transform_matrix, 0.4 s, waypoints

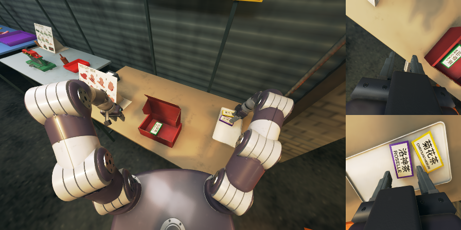R 509 -429 65, 14 21 -97, 82 -57 -1, 61. L 444 330 145, 20 0 -98, 0 -100 0, 38. Base. Head 0 51. Camera 18 -1 718, 62 0 -78, 0 -100 0
right matrix: 0.557 0.819 0.139 0.509 0.792 -0.574 0.209 -0.429 0.251 -0.007 -0.968 0.065; gripper: 0.061
left matrix: 0.980 0.002 0.197 0.444 0.002 -1.000 0.000 0.330 0.197 0.001 -0.980 0.145; gripper: 0.038
base: 0.000 0.000 0.000
head: -0.002 0.899

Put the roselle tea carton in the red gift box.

right matrix: 0.549 0.824 0.143 0.520 0.796 -0.567 0.211 -0.417 0.255 -0.002 -0.967 0.020
left matrix: 0.980 0.002 0.197 0.445 0.002 -1.000 -0.001 0.330 0.197 0.001 -0.980 0.145
